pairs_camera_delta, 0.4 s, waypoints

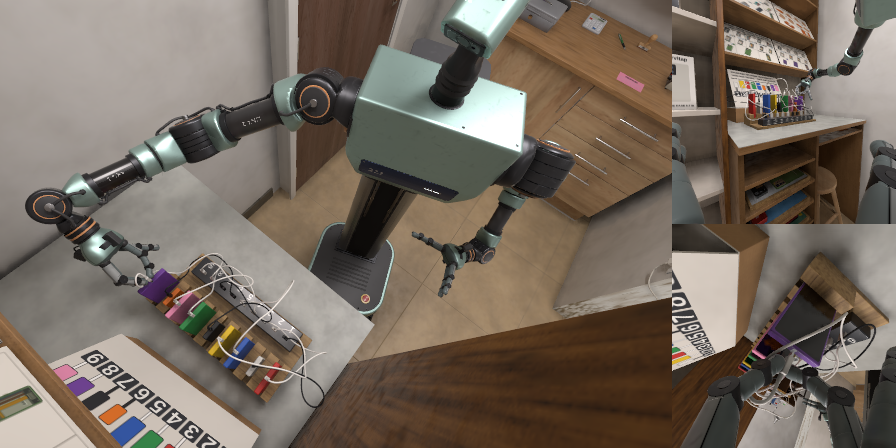R -458 128 758, 47 71 53, 1 -60 80, 46, tips 0 -7 145, 12 104 128, -12 7 144. L 276 118 985, -91 12 -40, -30 -86 42, 126, tips 0 96 132, 12 -103 128, -12 -103 128. Base. Camera 1848, 12 -42 -90

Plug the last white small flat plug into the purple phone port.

R: position x=+1 y=+2 z=+3 grip=-15 thumb thumb_x=+0 thumb_y=+11 thumb_z=-5 index index_x=+0 index_y=+0 index_z=+0 middle middle_x=+0 middle_y=-13 middle_z=-6 | L: rotation rx=-0.1 ry=+0.0 rz=+0.0 thumb thumb_x=+0 thumb_y=+0 thumb_z=+0 index index_x=+0 index_y=+0 index_z=+0 middle middle_x=+0 middle_y=+0 middle_z=+0 | base forward=+0 left=+0 turn_left=+0.0
